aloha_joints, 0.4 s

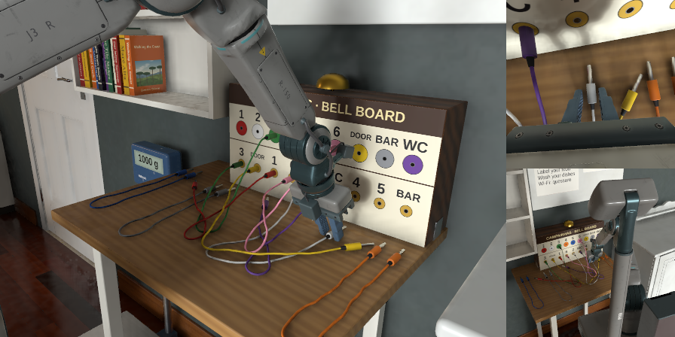R joints 15 57 12 86 -14 14 -3, 734 -63 15, 43 4 -90, 9 -100 0, 24. Torso joints 576. Camera 160 -542 394, 58 75 -32, 79 -61 1
[0.264, 0.988, 0.212, 1.495, -0.236, 0.243, -0.059, 0.22, 0.576]

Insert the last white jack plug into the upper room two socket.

[0.264, 0.989, 0.212, 1.495, -0.236, 0.242, -0.059, 0.00, 0.576]
